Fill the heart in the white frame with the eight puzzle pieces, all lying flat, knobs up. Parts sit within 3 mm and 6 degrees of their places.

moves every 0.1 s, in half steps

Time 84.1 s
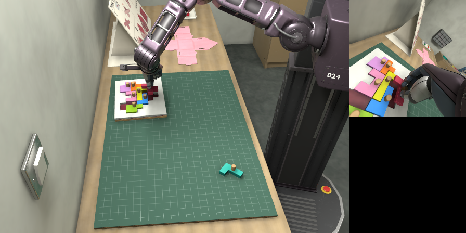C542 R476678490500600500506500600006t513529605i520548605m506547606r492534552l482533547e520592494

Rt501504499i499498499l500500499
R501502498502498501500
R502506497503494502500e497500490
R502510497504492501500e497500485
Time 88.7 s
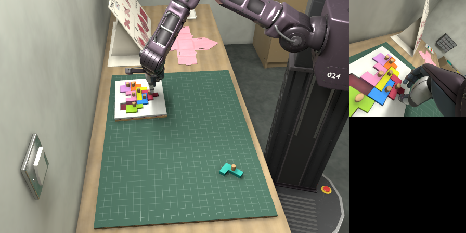C542 R479678485500600500494500600022t512522605i520556605m505557606r492534555l482533550e522585487

R559498424500464500500
R568498413500458500500
R575500404500452500500
R576500402500452500500e502492461
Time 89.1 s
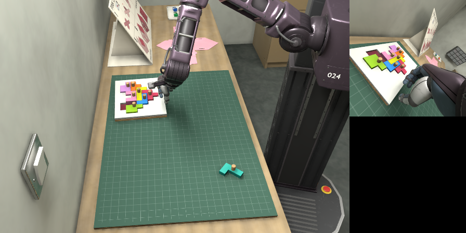C542 R492678469499600500466499594022t512522605i520556605m505557606r492534555l482533550e523582482

R576500399498452499500e507486439
R578500401498452499500e510486429
R579500399498450499500e507496429
R579500399500450500500e505504432
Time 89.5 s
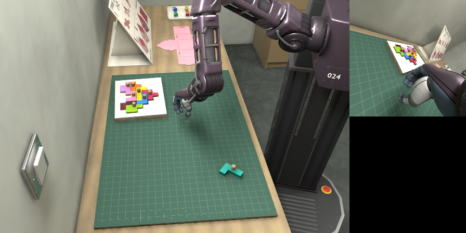C542 R508678448499600500436499577022t512522605i520556605m505557606r492534555l482533550e525579469

R576498402500452500500e511506427
R578500401498450499500e520500419
R579500399500450497500e526500414
R577500398500450497500e526508418
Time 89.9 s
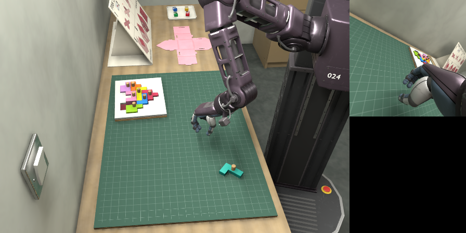C542 R521678431499600500416499554022t512522605i520556605m505557606r492534555l482533550e528580452

R575500401500452500500e533508422
R570500407498456499500e538506428
R563502420498460499500e531510441
R552506434498466499500e521514453
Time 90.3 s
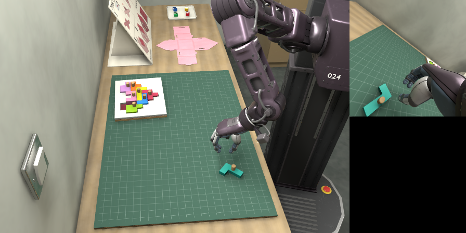C542 R537678410500600500402499521022t512522605i520556605m505557606r492534555l482533550e535581437

R534514456498478499500e506524469
R520518475498488499500e491534485
R509514489
R502506497500498500500
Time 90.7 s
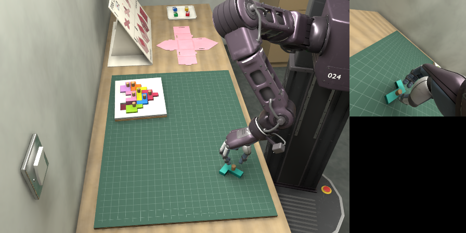C542 R542681404500600500401500511022t512522605i520556605m505557606r492534555l482533550e535587432

hold
hold
hold
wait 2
R502498504
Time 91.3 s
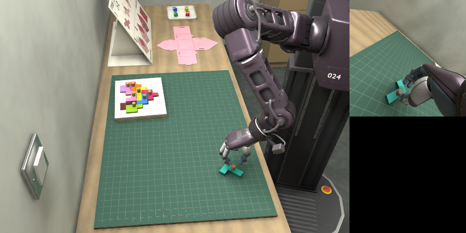C542 R542681404500600500401500510022t512522605i520556605m505557606r492534555l482533550e536587432

hold
hold
hold
R501506498
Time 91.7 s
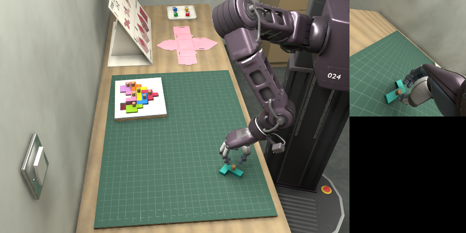C542 R542681404500600500401500510022t512522605i520556605m505557606r492534555l482533550e535587432

R501514498
R501524498
R503528500t500506500i500495500m500494500
R503522500
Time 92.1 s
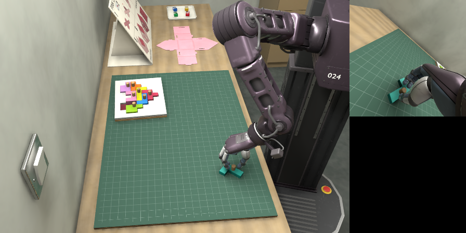C542 R542686404500600500401500510017t512524605i520554605m505554606r492534555l482533550e536590430

R502514501t500506500i500495500m500494500
R502506501t500506500i500495500m500494500
R502502501t500505500i500495500m500494500
Rt500502499i500495500m500494499
